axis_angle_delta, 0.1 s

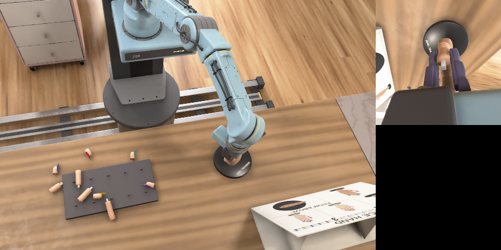R 748 158 135, 1 -2 -100, -86 -52 0, 16. Base. Camera 1141 -174 1129, -46 20 -87, 23 97 10

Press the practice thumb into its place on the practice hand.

position: 0.0 0.0 -1.1; rotation: 0.20 0.94 0.29 0.8; gripper: 0.0
base: 0.0 0.0 0.0
